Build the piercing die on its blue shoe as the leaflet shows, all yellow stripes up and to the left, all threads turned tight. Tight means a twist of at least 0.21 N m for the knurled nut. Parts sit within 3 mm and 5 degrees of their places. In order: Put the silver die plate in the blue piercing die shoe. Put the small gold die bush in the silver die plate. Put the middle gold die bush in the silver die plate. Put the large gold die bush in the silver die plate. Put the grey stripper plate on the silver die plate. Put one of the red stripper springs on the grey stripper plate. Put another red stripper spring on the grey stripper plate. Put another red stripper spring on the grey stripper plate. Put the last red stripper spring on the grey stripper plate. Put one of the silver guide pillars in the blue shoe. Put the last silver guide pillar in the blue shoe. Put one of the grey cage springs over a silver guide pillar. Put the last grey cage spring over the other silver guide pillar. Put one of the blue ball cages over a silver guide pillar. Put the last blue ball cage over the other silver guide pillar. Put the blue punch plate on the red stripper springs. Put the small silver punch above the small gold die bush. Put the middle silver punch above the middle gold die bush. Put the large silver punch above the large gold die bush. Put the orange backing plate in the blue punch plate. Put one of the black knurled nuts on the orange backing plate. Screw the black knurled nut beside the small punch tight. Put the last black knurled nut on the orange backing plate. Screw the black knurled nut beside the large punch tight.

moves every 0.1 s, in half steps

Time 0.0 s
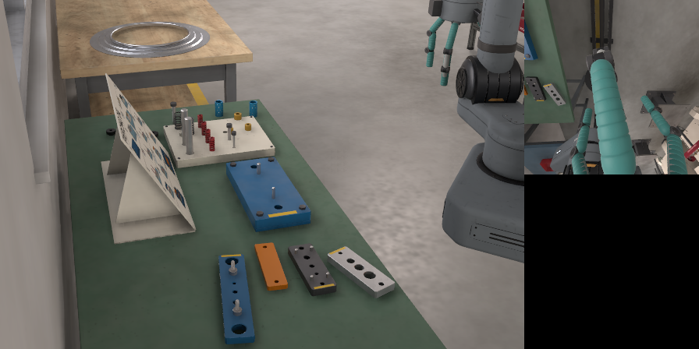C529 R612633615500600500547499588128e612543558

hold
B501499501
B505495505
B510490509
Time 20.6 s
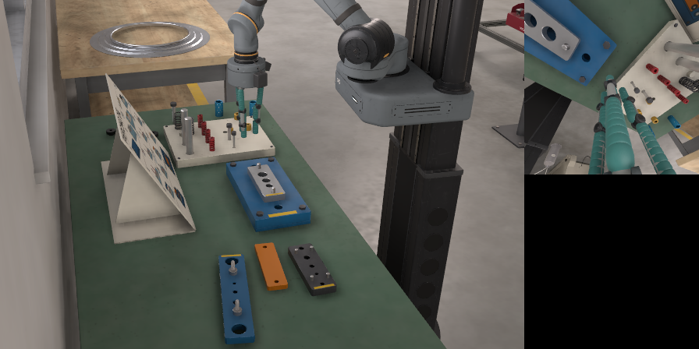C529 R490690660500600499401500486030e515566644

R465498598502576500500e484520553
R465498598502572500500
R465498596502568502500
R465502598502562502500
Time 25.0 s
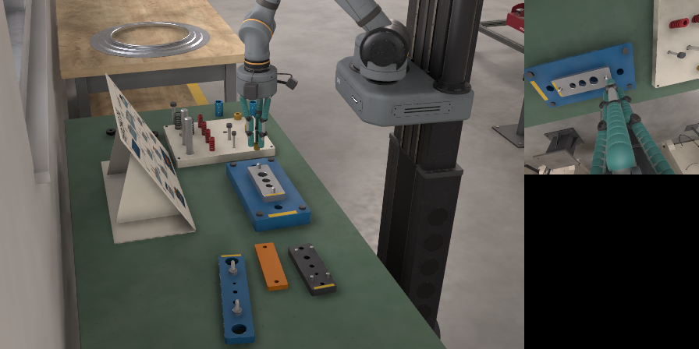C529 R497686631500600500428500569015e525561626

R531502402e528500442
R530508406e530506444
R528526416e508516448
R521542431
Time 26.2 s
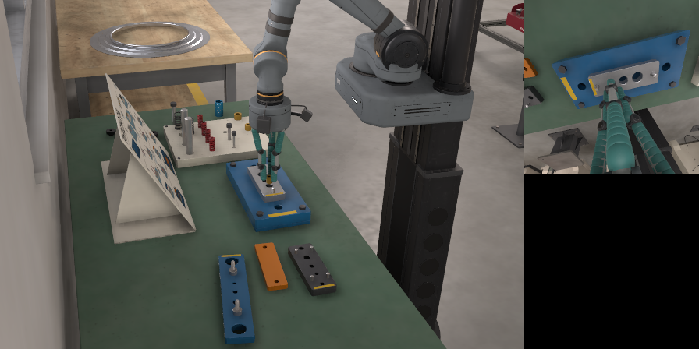C529 R504696608500600500428500569015e525568609

R500508500
R500510500
R500510500
R500512500
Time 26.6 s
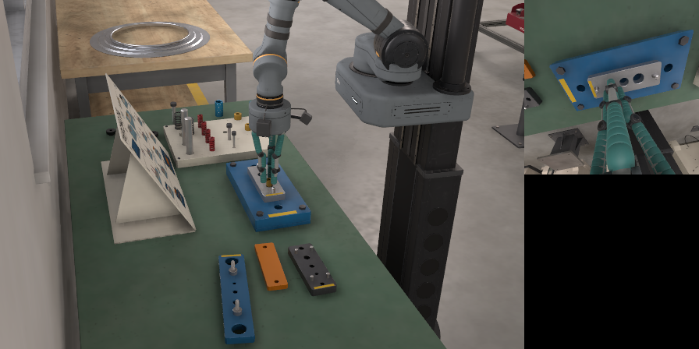C529 R504699608500600500428500569015e524569609

R500510500
R500510500
R500510500
hold
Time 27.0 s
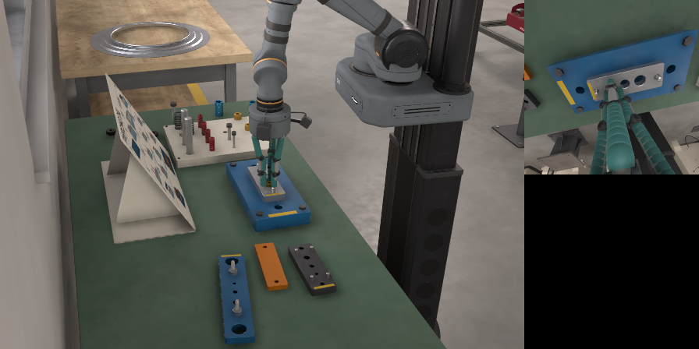C529 R504701608500600500428500569015e523571609

hold
hold
R500500500500500500510
R500500500500500500509
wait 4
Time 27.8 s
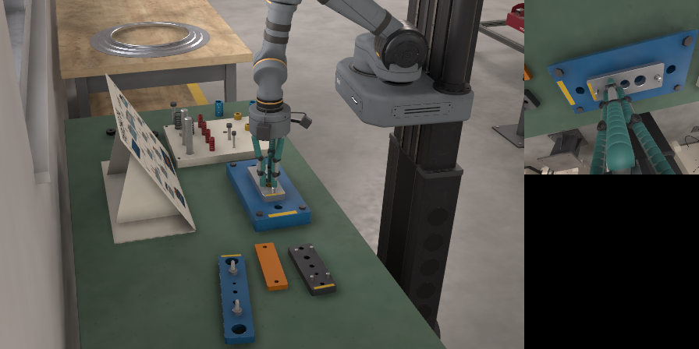C529 R504701608500600500428500569020e523571609

hold
hold
R500498500
R500486502
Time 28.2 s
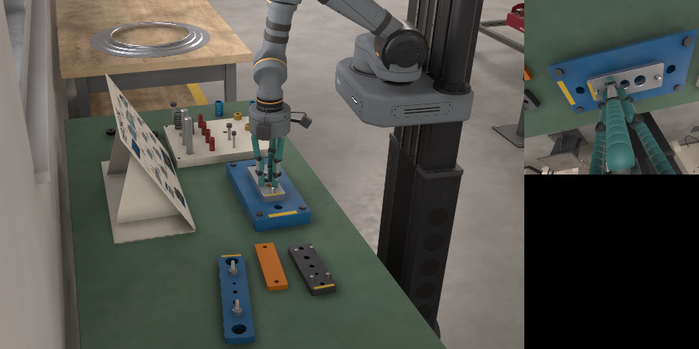C529 R504700608500600500428500569024e523571609

R499474508
R496468532
R492468560500500500506e513476543
R486480581
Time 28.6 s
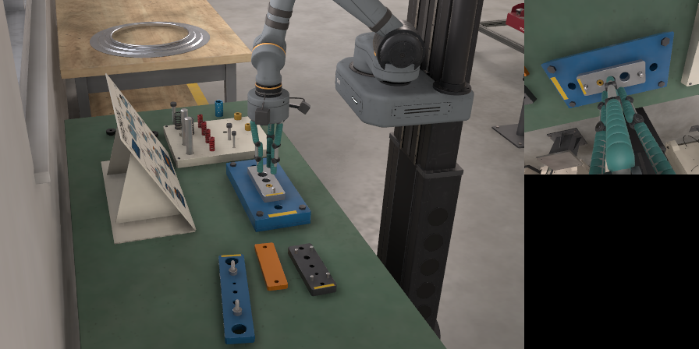C529 R503694615500600500428500569024e526566614

R485492595
R483498601
R483500601
R485500601
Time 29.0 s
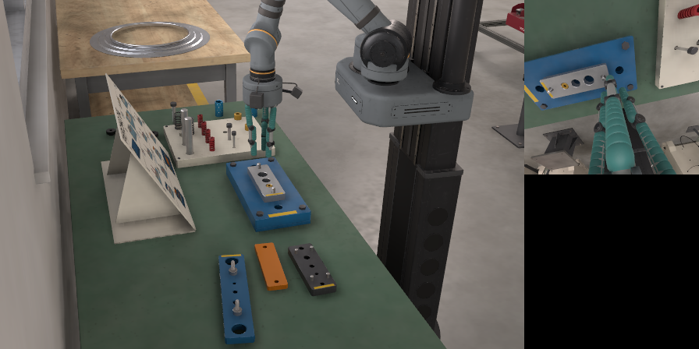C529 R500693639500600499428500569030e522565629

R485500601
R483500601e492508562
R483500601e492516562
R485500601
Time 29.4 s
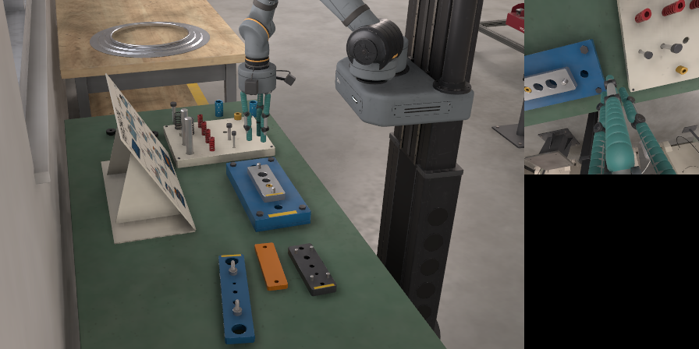C529 R497693661500600500428500569030e520567644

R483500601
R483500601
R483500601
R483500599
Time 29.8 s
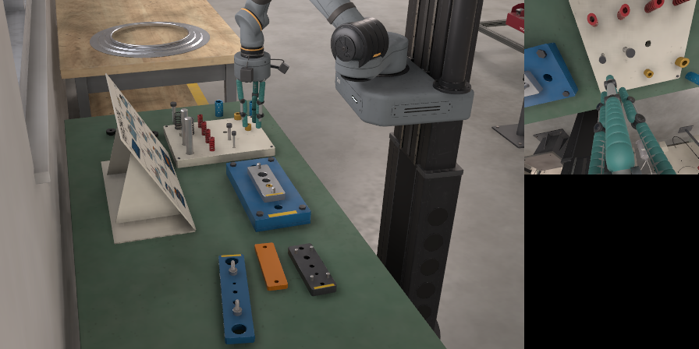C529 R493693684500600500428500569030e516570658

R483502599
R485508597
R486512589500500502500e490534557
R490518561
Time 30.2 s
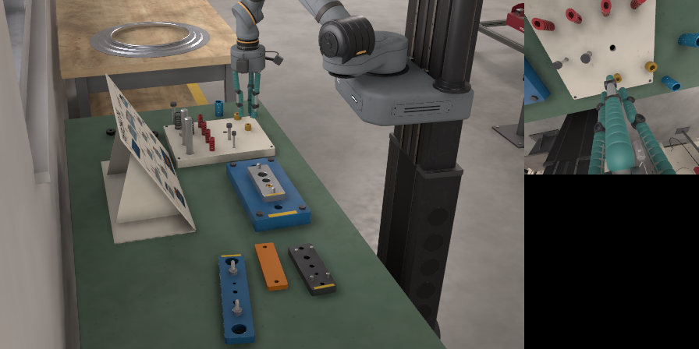C529 R490695704500600499428501569030e513576671

R496522532
R497514510
R498504502
hold
